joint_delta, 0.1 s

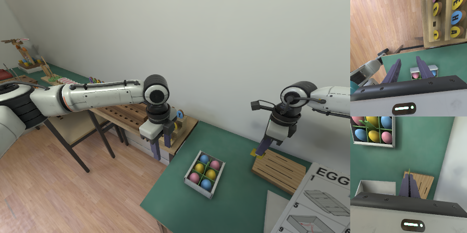R joints 104 40 -118 85 -78 72 -23, 526 -254 121, 1 -1 -100, 90 -43 1, 3. L joints 86 33 -87 103 86 -91 -42, 443 119 142, 1 0 -100, 93 -37 1, 54. Torso joints 389. Base. Camera 153 16 567, 75 14 -65, 19 -98 0

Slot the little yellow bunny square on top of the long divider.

R502463515543501501568502 L504532507500506491469500 B500500500
